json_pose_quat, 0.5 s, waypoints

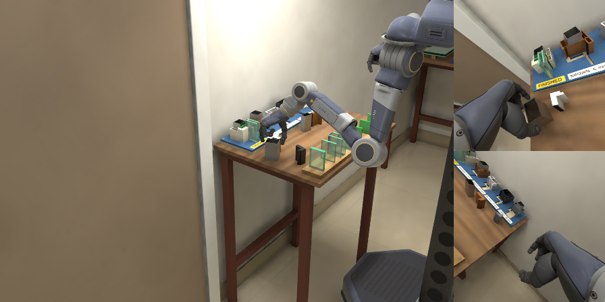R 388 -338 179, -1 1 -100, 97 25 0, 25, tips 15 19 124, 15 75 126, 7 43 74, -10 40 66, -21 39 59. L 474 316 75, 0 0 -100, -93 -36 0, 38, tips 15 -11 124, 15 -84 126, 6 -44 74, -10 -41 66, -22 -39 60. Base. Camera -464 1627 880, 59 -66 -46, -76 -65 -3
{"right": {"position": [0.388, -0.338, 0.179], "rotation": [0.004, -0.611, -0.791, 0.000], "gripper": 0.025, "thumb": [0.015, 0.019, 0.124], "index": [0.015, 0.075, 0.126], "middle": [0.007, 0.043, 0.074], "ring": [-0.010, 0.040, 0.066], "little": [-0.021, 0.039, 0.059]}, "left": {"position": [0.474, 0.316, 0.075], "rotation": [0.000, 0.824, -0.567, 0.003], "gripper": 0.038, "thumb": [0.015, -0.011, 0.124], "index": [0.015, -0.084, 0.126], "middle": [0.006, -0.044, 0.074], "ring": [-0.010, -0.041, 0.066], "little": [-0.022, -0.039, 0.060]}, "base": [0.000, 0.000, 0.000]}

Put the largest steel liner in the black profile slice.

{"right": {"index": [0.015, 0.075, 0.125]}, "left": {"position": [0.475, 0.316, 0.065], "gripper": 0.028, "thumb": [0.015, -0.014, 0.124], "index": [0.015, -0.073, 0.126], "middle": [0.006, -0.043, 0.074], "ring": [-0.010, -0.041, 0.065], "little": [-0.021, -0.039, 0.060]}}
